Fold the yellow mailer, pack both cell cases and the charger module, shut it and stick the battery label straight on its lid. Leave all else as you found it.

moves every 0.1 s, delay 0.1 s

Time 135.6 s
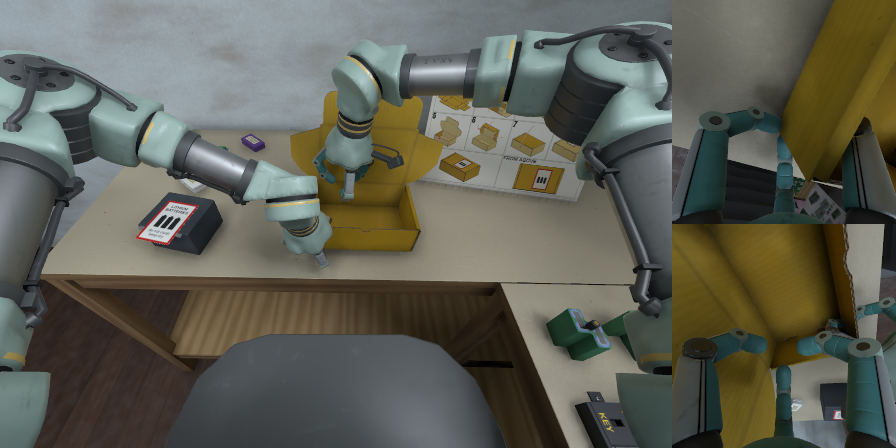C548 R501599363487598513417497445034t500471633i520511633m480511633e568530319 L488625341508594532554469578010t500515629i516498629m492497628e422535319 E500548

R465520502501505503500t500505500i495498500m504498500
R475519500t500504500i496497500m504498500
R485512499t500504500i496497500m504498500
Rt500505500i496497500m504497500
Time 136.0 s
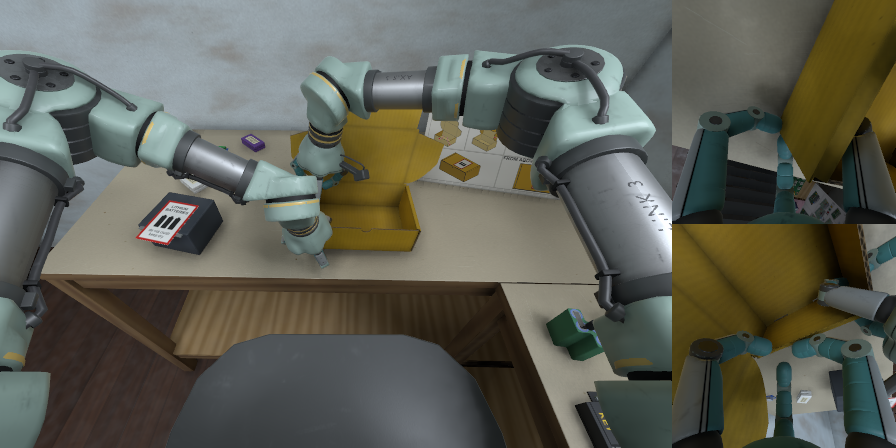C548 R489604365484597516412493453024t500477633i516509633m484509633e558535321 L488625341508594532554469578010t500515629i516498629m492497628e422535319 E500548

Rt500505500i495497500m504497500
Rt500505500i495498500m504497500
Rt500505500i495498500m505498500
Rt500505500i495497500m505498500
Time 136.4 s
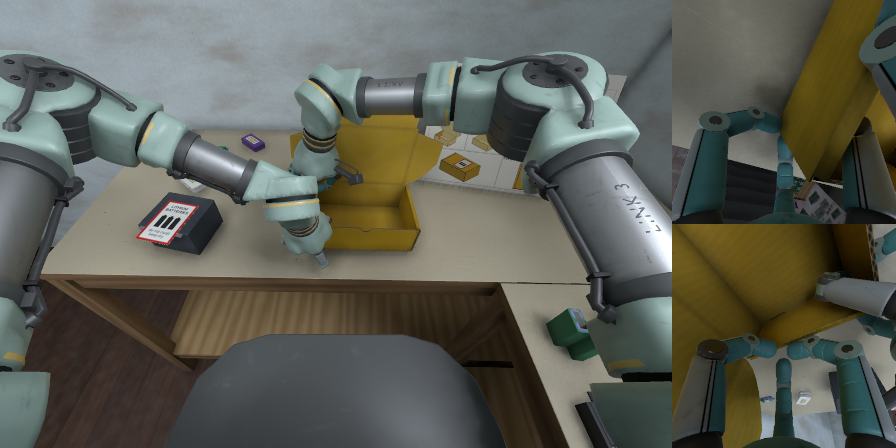C548 R486606365484597516412493453012t500483633i510506633m489506633e556536321 L488625341508594532554469578010t500515629i516498629m492497628e422535319 E500548

Rt500505500i495497500m505498500
R502498498t500505500m505497500
R502498497t500505499
Rt500505500
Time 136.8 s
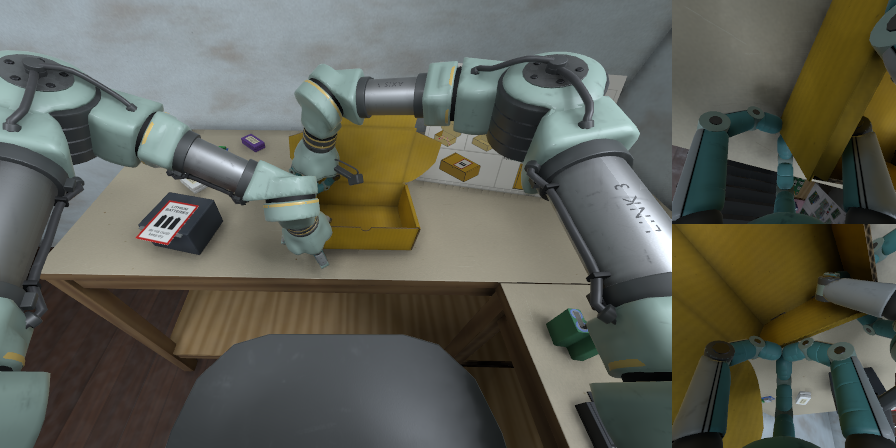C548 R486606365484597516412493453002t500488633i506503634m493504633e557537321 L488625341508594532554469578010t500515629i516498629m492497628e422536319 E500548

Rt500505499
Rt500503498i495497496m505497496
Rt500508494i487493490m513493490
Rt500512490i482490483m519489483
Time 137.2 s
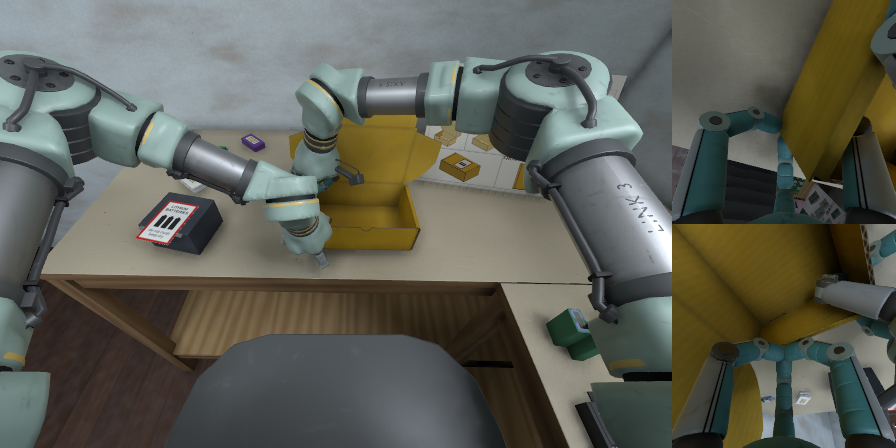C548 R487606364484597516412493453000t500492633i506503634m493504634e557536321 L488625341508594532554469578010t500515629i516498629m492497628e422536319 E500548

R501499499t500511492i483491485m517490485 Lt500494497m499502500
R501501502500499500500t500512490i482490483m518490483
R501503505t500514489i480489481m520489481
R500506505500499500500t500515488i478488479m522488478
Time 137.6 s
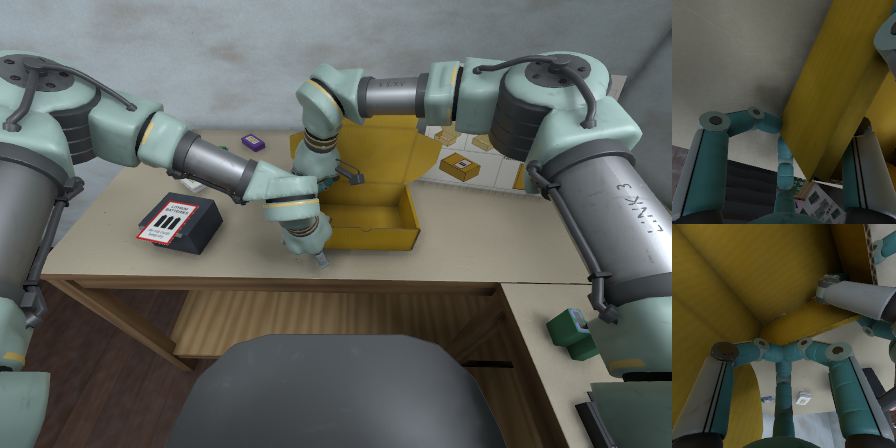C548 R487606365484597516412493453000t500493632i505502633m495503633e557536321 L488625341508594532554469578010t500515630i516498629m491498628e422536319 E500548

R500509503500499500500t500517486i477487476m523487475
R500510500
R501510499t500513489i480489481m520489481
R501510499t500509492i485492486m515492486
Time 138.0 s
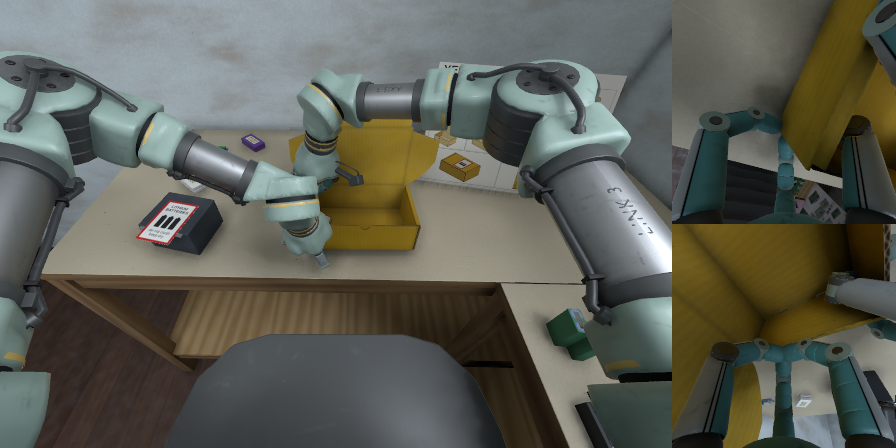C548 R487609366483597515413493452000t500493632i505502633m495502633e556538321 L488626341508594532554469578011t500515630i515498629m491498628e422536319 E500548

R502512499t500505496i491495492m509494492
R502515499t500510492i485492486m515491486 Lt500493495i487508487m502501498
R502516499t500515487i479488477m522488477 Lt500491494i485509485m504502497
R502516499t500516487m523487477 Lt500489492i484510483m506503495
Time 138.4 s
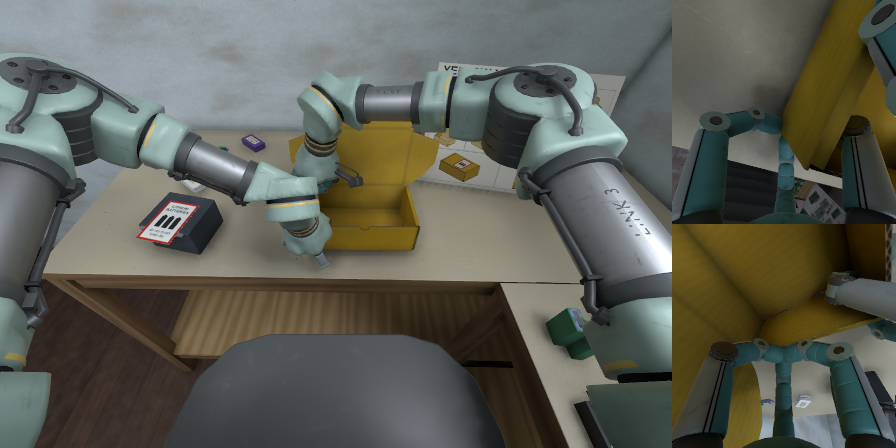C548 R486609367483597516413493452000t500493631i505502632m494503632e556539322 L488626341508594532554469578010t500515631i515498629m491498628e422536320 E500548

Rt500516488i478487478 Lt500489491i483510482m506504496
Rm523487478 Lt500483489i479513480m510506495
hold
hold
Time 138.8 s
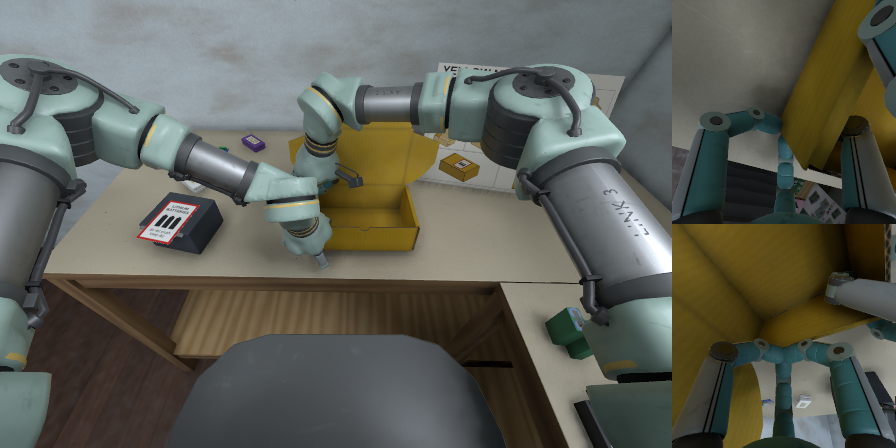C548 R486610367483597515413493452000t500493631i505503631m494503632e556540323 L488626341508594532554469578010t500515632i515498629m492498628e422537320 E500548

hold
R502520501 L500498500i478514477m510507493
R502524501 L500500500
R502525501 L500502501
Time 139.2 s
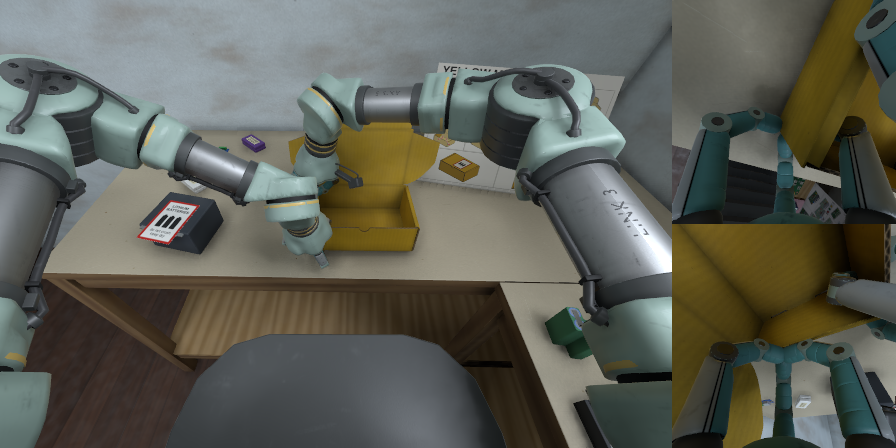C548 R486610367483597515413493452000t500493631i505503631m494503632e556540323 L488626342508594532554469578009t500514633i515498631m492497630e422536320 E500548

L500503501
hold
hold
R502522502 Lt500485487i479514476m508506494
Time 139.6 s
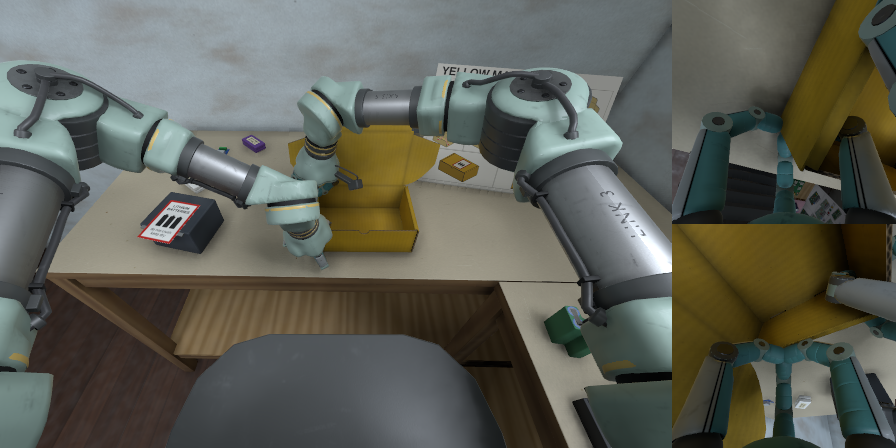C548 R486611368483597516413493452000t500493630i505503631m494503631e555541324 L488628342508594532554469578008t500514634i515498631m493498630e422538321 E500548

hold
hold
R502525501
R502528501 Lt500484486m506505495
hold
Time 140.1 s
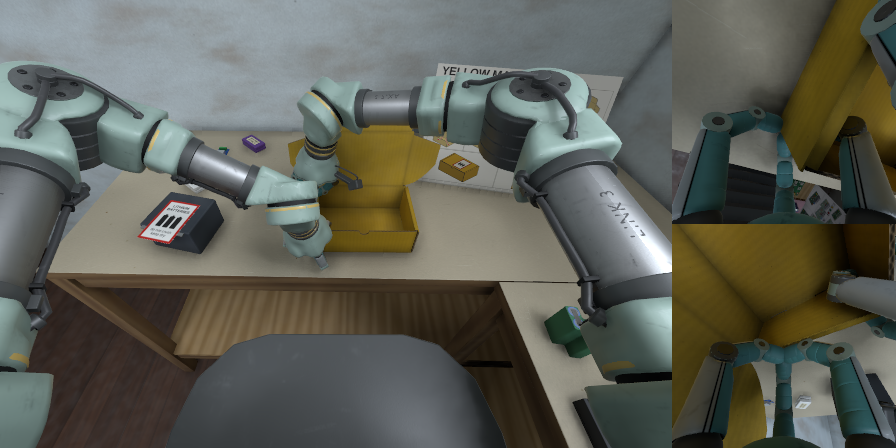C548 R486611368483597516413493452000t500493630i505503631m494503631e555541324 L488628342508594532554469578008t500514634i515498631m494498629e422538321 E500548

hold
hold
R502529501 L500498502m506505496
L500500502
L500501502
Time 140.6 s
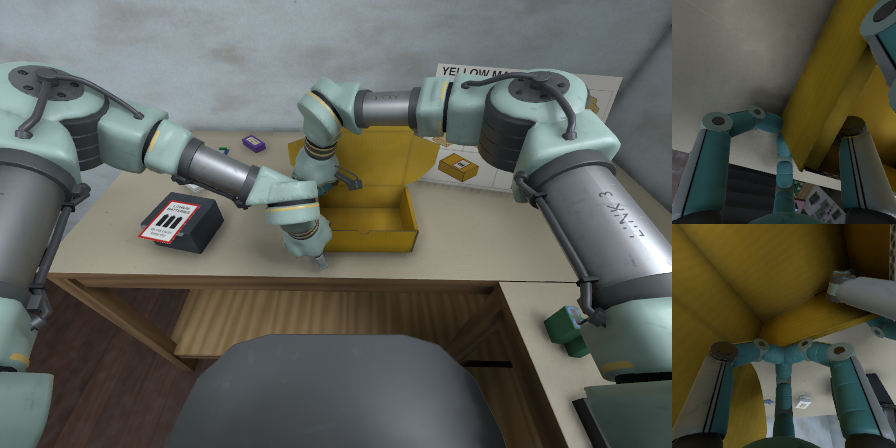C548 R486611368483597517413493452000t500493630i505503631m494503631e555541324 L488628342508594532553469578008t500514634i515498631m494497629e422538322 E500548

L500503502
L500504502m505505497
L500505502e503500501
hold
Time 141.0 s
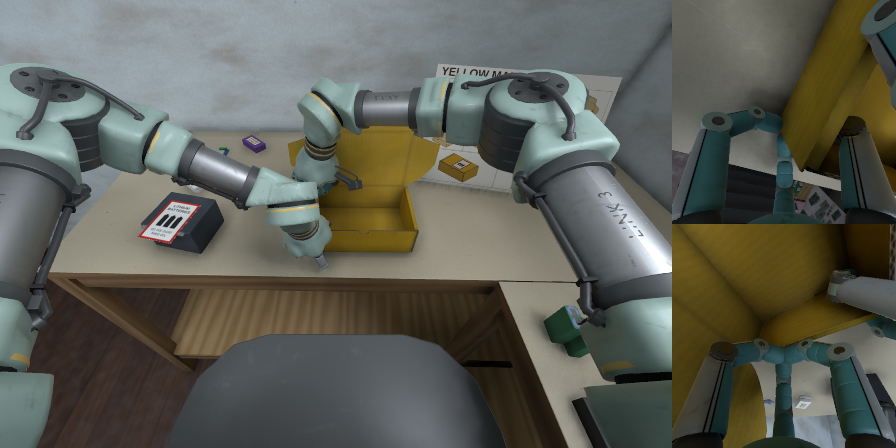C548 R486611368483597517413493452000t500493630i505503631m494503631e555541324 L488628343508594533553468578008t500514634i515499630m494498629e422539322 E500548

L500505502
Lt501484485i479514477m504505498
hold
hold
R502529501499500502500 L500506502t501484485m504504499
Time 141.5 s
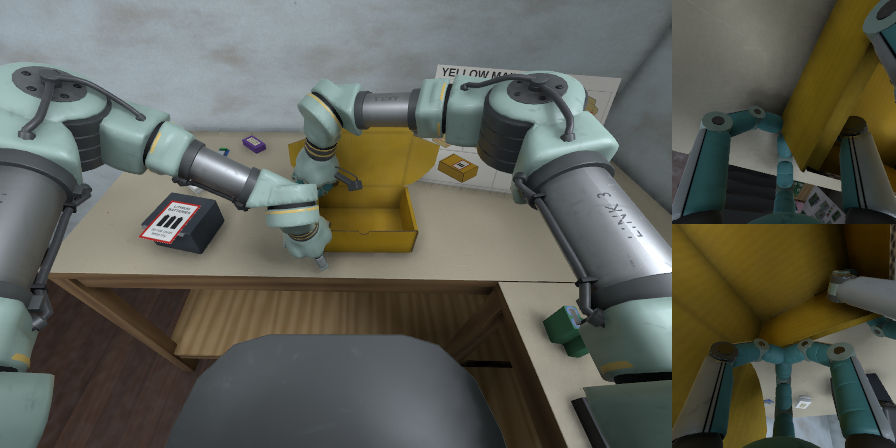C548 R486611368483597517413493452000t500493630i505503631m494503631e555542325 L488629343508594533553468578008t500514633i515499630m494498629e423539322 E500548

R503529501499500504500 L501508502
R503528501499500506500 L501509502
R503528501499500507500 L501510502
R502528501499500507500 L500511502t501484486i479513479m503505499
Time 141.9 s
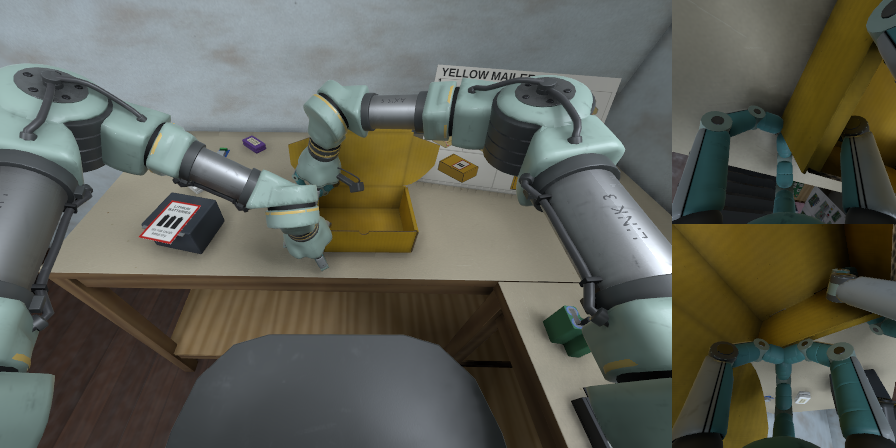C548 R486611369478596517413489452000t500493630i505503631m494503631e558543325 L488629343509594534553467578009t500515633i516499629m494498629e423539322 E500548

R502528501499499506500 L500512502
Lt500484488i476505486m515508486
hold
hold
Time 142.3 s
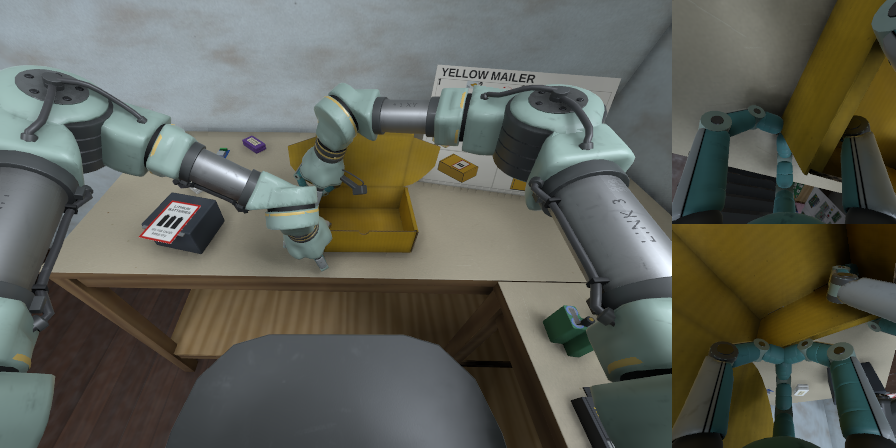C548 R486611369472594517414484451000t500493630i505503631m494503631e562545325 L488629343509594534553467578009t500515632i516499628m494498628e422539322 E500548

R501521500498500497500 L500504502t500488491i481505490m511506490
R501514499498501493500 L500497501t500496498i493503497m503503499
R501506497499501490500 L500495501t500501501i501502499m497501503
R502498496499501490500 Lt500503500i503502499m495500503
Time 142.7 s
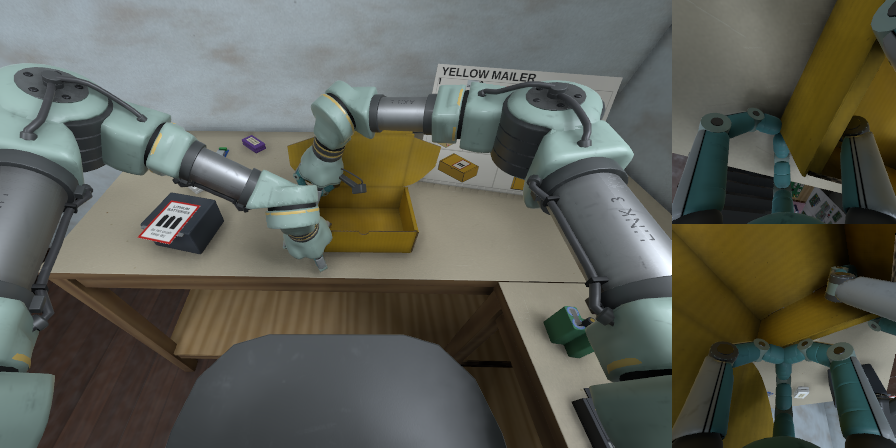C548 R486611367476596516413486452000t500493630i505503631m494503631e561544324 L488629342508594533553468578007t500515632i514496630m497496626e423539321 E500548

R502488496500500493500 Lt500504499i504501498m494500502
R504477495 L500495498t500505499i505499499m494500501
R513465495501498499500 L499484492t500512500i512490502m484493503
R526459493501496499500i477488477m523488477 L498469486t500517503i518484512m478488508
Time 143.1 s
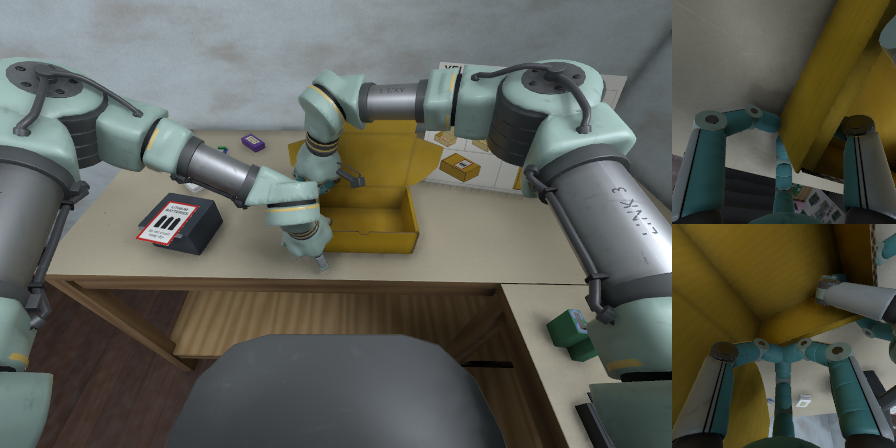C548 R487607365483597515413492452000t500493632i505502632m495502632e557538321 L488628341508594533553468578016t500519632i519497629m491495628e423537319 E500548

R544465488501489499500 L497458484499500500500t500517509i515485516m478487513
R558473482500481499500 L494451486497498499500t500514510i509490510m484490511e486467487
R567481478500474499500 L487443499489492495500t500508508i503495504m491494507e474468481
R571485476500471499500t500515488i480489479m521489479 L480435513480485491500m495497503e464474478
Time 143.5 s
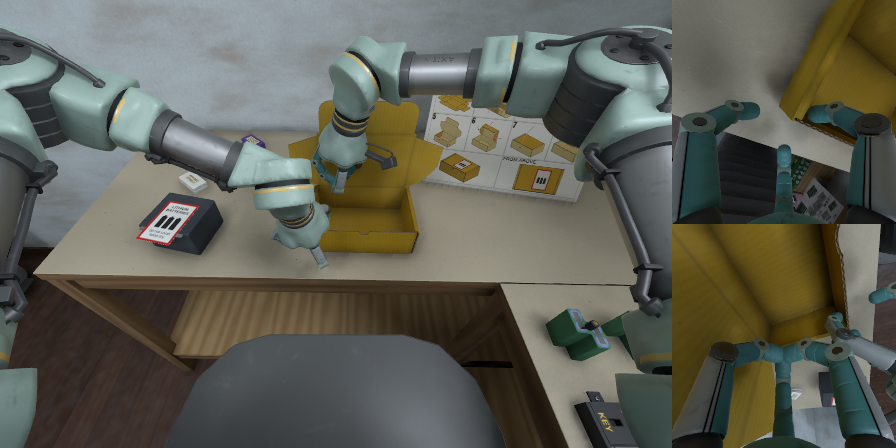C548 R502596361482597514420494440000t500493632i505502632m495502632e570530319 L487614337508595531552469579061t500539641i535481643m468482641e420529317 E500548

R571487475500470499500t500511491i484491485m517491485 L475428525473481487500
R571487475501470499500t500507495i489494491m511494491 L474429527471480485500
R570487474501470498500t500502498i495496496m506496496 L481447519478486488500
R571487474500470498500t500500499i499498498m502498498
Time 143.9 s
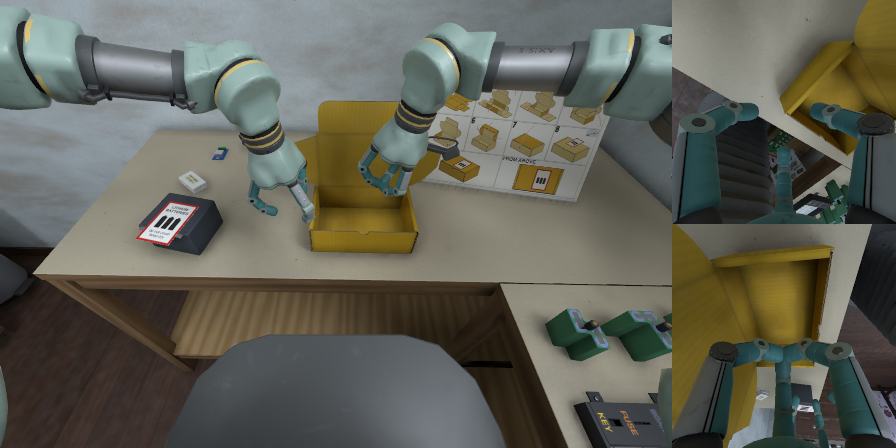C548 R525592353479597508445495417000t500492632i505502632m494502633e593528310 L478592344517598506531489594065t500541643i535480643m465480643e408521309 E500548

R570487474500470498500t500500499e548494464
R567488475500472498500m502498497e543495464 L500497499
R547491482500479499500t500501499e528496474
R525495490 L500499498500499500500
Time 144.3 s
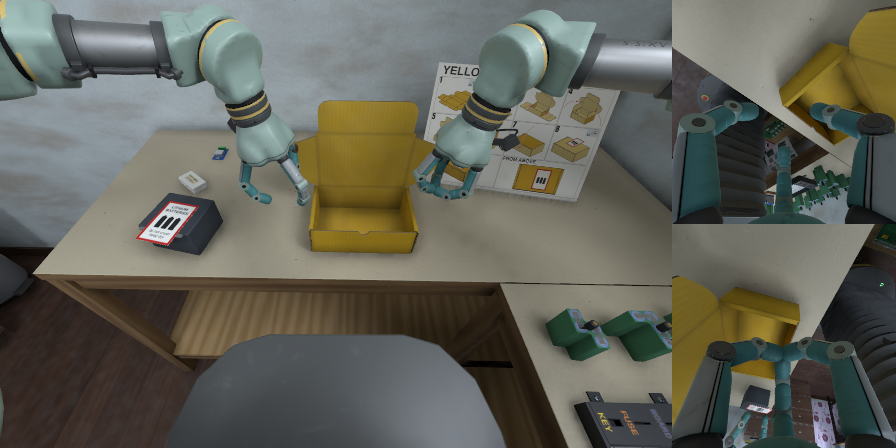C548 R548588345479598502475497403000t500490632i506502632m493502633e610526297 L477587345521598500527494596065t500541643i535480643m465480643e405520308 E500548

hold
hold
hold
L499499499
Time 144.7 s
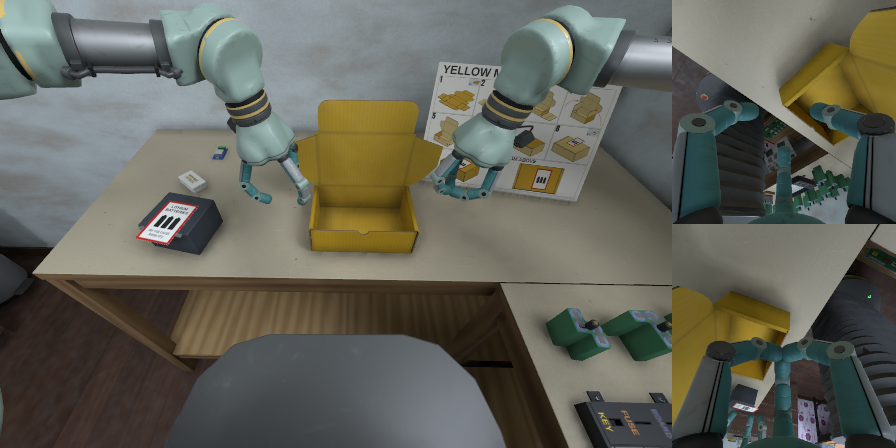C548 R552587343479598500482496402000t500490632i506502632m493502633e614525293 L477587345521598500526494596065t500541643i535480643m465480643e406520308 E500548

hold
hold
R499498499
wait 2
Lt500502501i502499501m498499501
Lt500512504i511494504m490494504
Lt500526506i520488506m480488506
Lt500535503i530483504m471483504
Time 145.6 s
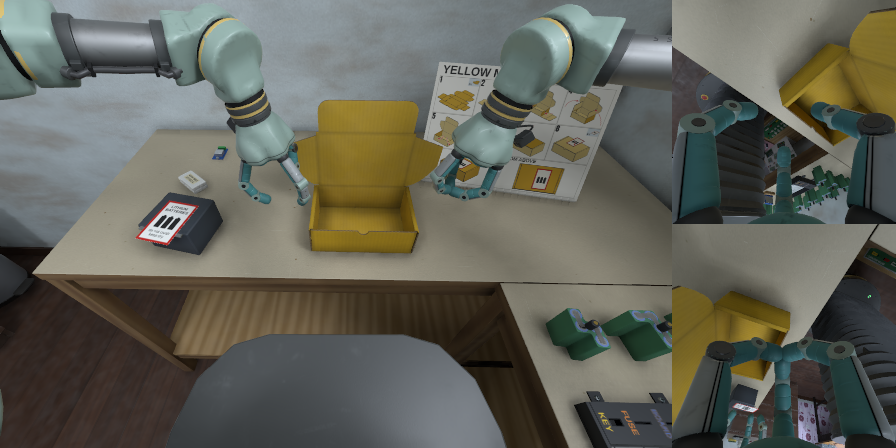C548 R552587344479598500481496402000t500490632i506502632m493502633e614525294 L477587346521598500526494596071t500544645i537479644m462478644e405520308 E500548

Li527484500m473485500
Rm503499498
Lt500508498m492495498
hold
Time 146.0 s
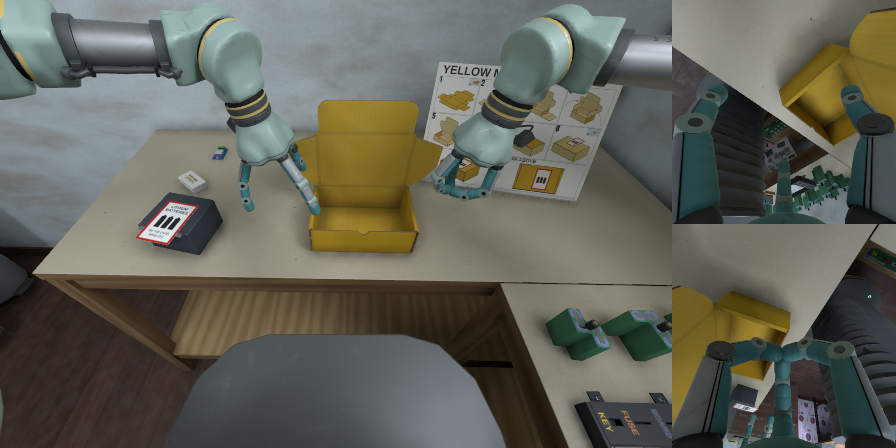C548 R552587344479598500481496402000t500490632i506502632m493502633e614525294 L477587345521598500526494596141t500578648i568460648m432461648e405520308 E500548

hold
Rt500501500i498499499 Lt500500499
Rt500494504i505503504m495503504 Lt500499500
Rt500472516i529517517m471517517
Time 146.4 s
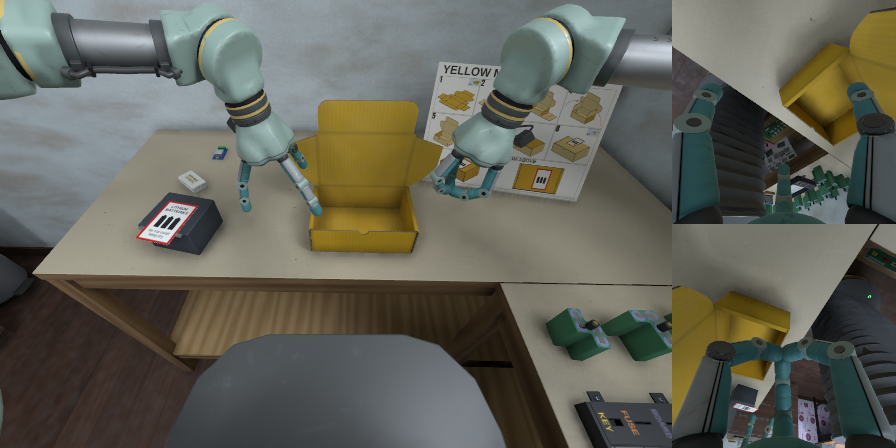C548 R552587344479598500481496402000t500490632i506502632m493502633e614525294 L477587345521598500526494596142t500583647i571459647m429459647e405520308 E500548

Rt500445518i551529518m453528519
Rt500440511i553531511m449530511
Rt500453500i543526499m458525499
Rt500475496i524515495m474516495
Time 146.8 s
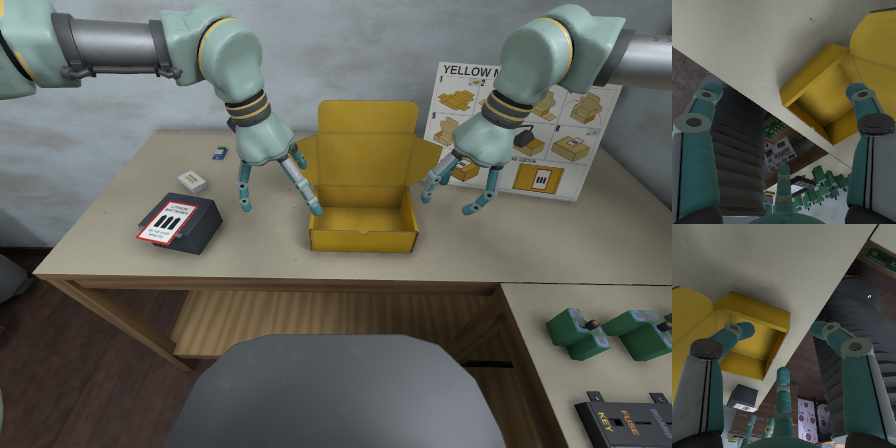C548 R552587344479598500481496402094t500443651i548526652m454525652e614525294 L477587345521598500526494596142t500582647i571459647m429459647e405520308 E500548

Rt500489497i512508496m486509496
Ri504503498
Rt500505499i497499499m504498499 L494499497500499500500t500495500i496502500m505503500
Rt500513500i490495500m510494500 L470500491499495501500t500488500i490506500m511506500
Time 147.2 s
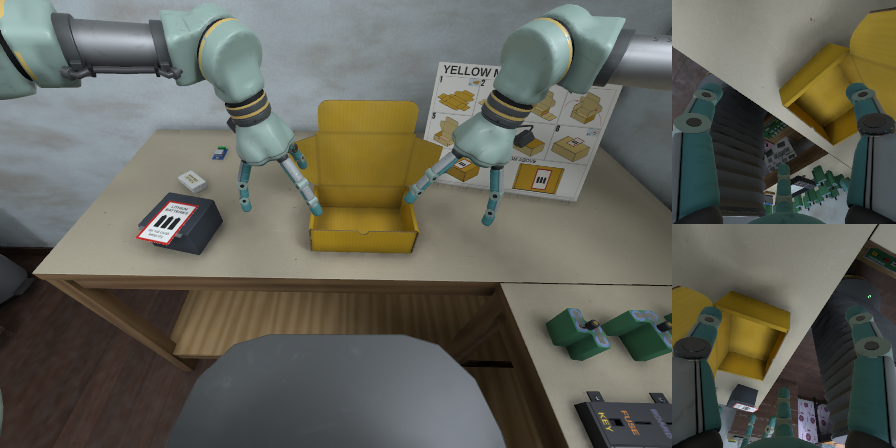C548 R552587344479598500481496402142t500418647i572540647m428541647e614525294 L477587345521598500526494596142t500582647i571459647m429459647e405520308 E500548

Ri490495500m510495499 L443502484498490502500t500488500
Rt500511500i491495500m508496499 L423503480498487502500t500490500i491505499m508505499
Ri491495499m509496499 L416503477498485502500t500494499i491505499m508505499
Rt500505500i491495500m510495500 L415503477497485502500t500495500i491505500m509505500
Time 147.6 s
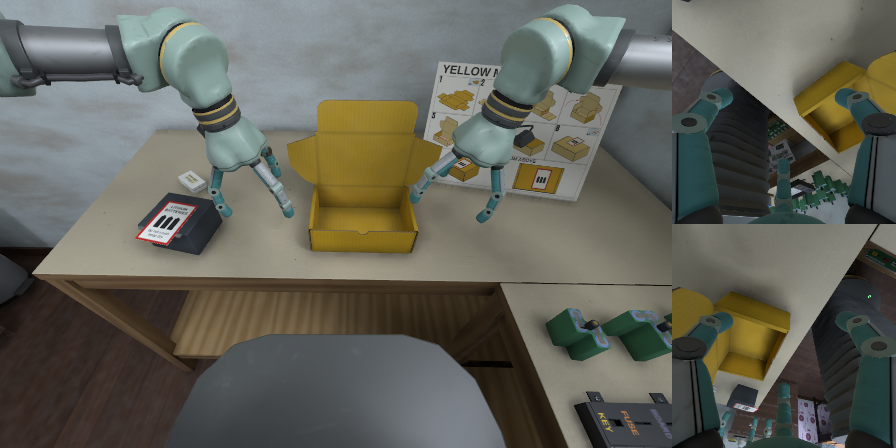C548 R552587343479598500481496402124t500431647i561535647m439535647e614525294 L463588342520598500518496598123t500569647i560465647m440465647e393521301 E500548

Rt500504500i491495500m510494500 L416503477497485503500t500495500i490506500m510506500e450508451
R500499499t500506500i490494500m510494500 L417503477497485503500t500494500i489506500m510506500e456508450
Rt500507500i490495500m510494500 L417503478497485503500t500492500i491505500m509505500e459513449
Rt500508500i490495500m510494500 L417504477497485503500t500492500i496503500m504502500e463517449
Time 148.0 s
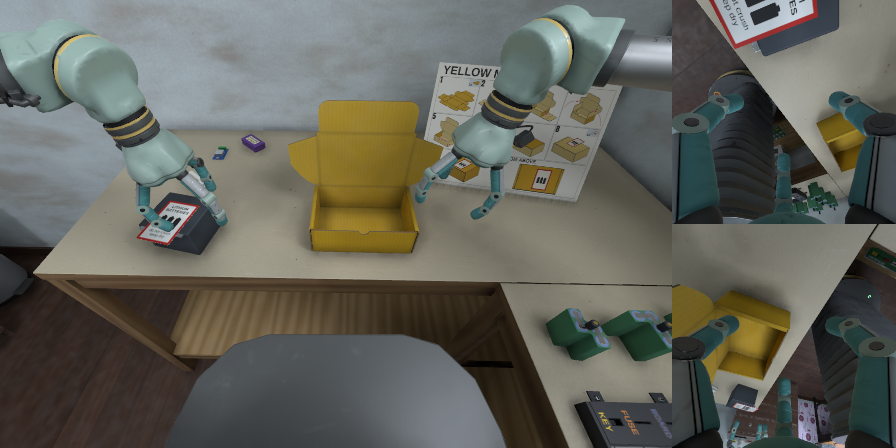C548 R552587344479598500481496402103t500437647i551529647m450529647e614525294 L434589335517598501501499600101t500563647i549472647m451471647e375524284 E500548

Rt500508500i490494500m510494500 L417504477497485503500t500492500i498502500m503502500e467524451
Rt500508500i496497500m504497500 L417503477497485504500t500499500i499501500m501501500e472526454
Rt500508500i496497500m504497500 L417503478497485504500t500496500i487507499m512507499e476530457
Rt500508500i497498500m503499500 L417502478497485504500t500499500i499500500m501501500
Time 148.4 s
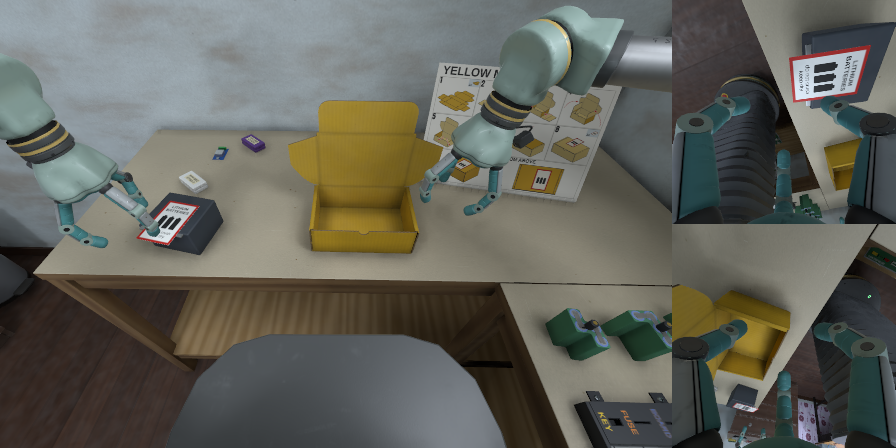C548 R552587344479598500481496402082t500446647i540523647m460523647e614525294 L410591329515599501485502599089t500554647i545475647m455474647e363532266 E500548

Rt500500499i498499500m502499500 L423502479498486503500t500496500
Rt500508498i487493497m513493497 L446501485499490502500t500497500
Rt500504500i499499500m501499500
Rt500509499i491495498m508495498
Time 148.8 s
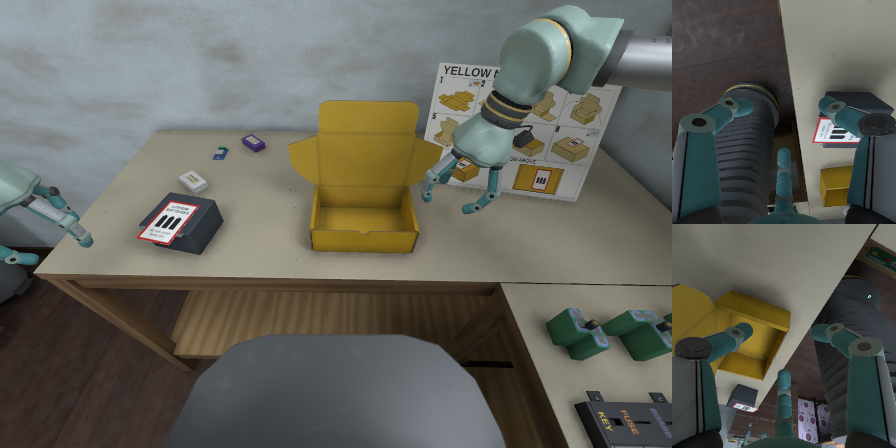C548 R552587344479598500481496402071t500452646i536521647m465521646e614525294 L381592322512599500467504594083t500551647i542476647m458476647e357540253 E500548

Rt500502501i505503501m495503501
hold
Ri505503501 L500498499
Rt500499500
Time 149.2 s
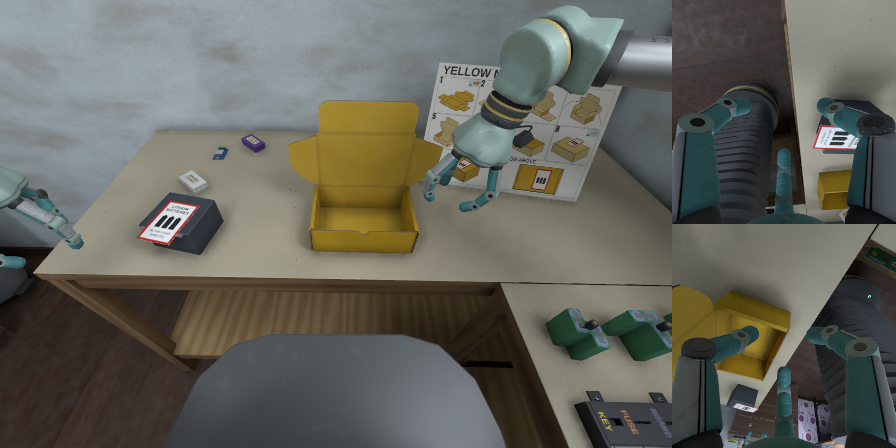C548 R552587344479598500481496402063t500459646i534519646m467519646e614525294 L379592321511599500466504594084t500550647i543475647m457475647e357541252 E500548

B500500499
B501501494
B502503486
B503506476
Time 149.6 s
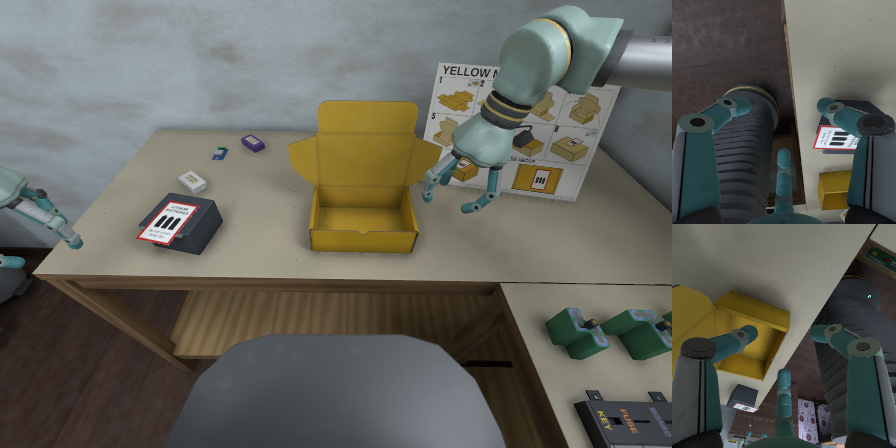C548 R552587344480598500481496402067t500458647i536521647m464521646e614525294 L379592321511599500466504594084t500550647i543475647m457475647e357541252 E500548

B504508466
B506510457
B507511449
B508513441
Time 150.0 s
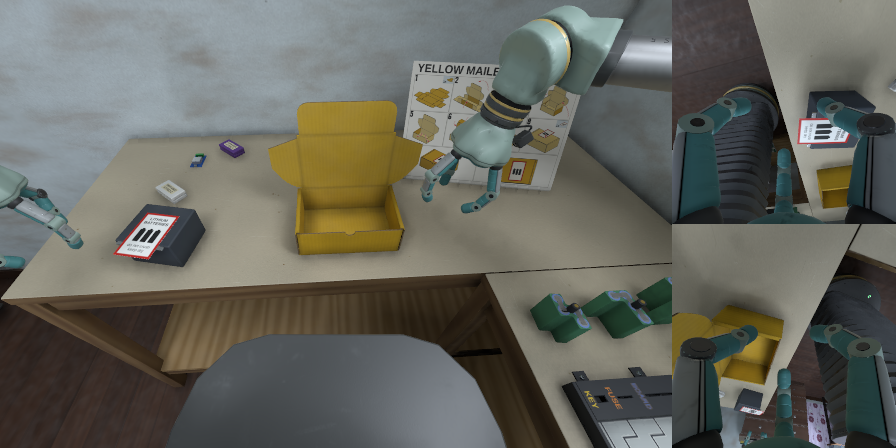C548 R552587344480598500481496402067t500458646i536521647m464521646e614525295 L379592321511599500466504594084t500550647i543475647m457475647e357541253 E500548

B509514434
B510516429
B510517425
B511517421
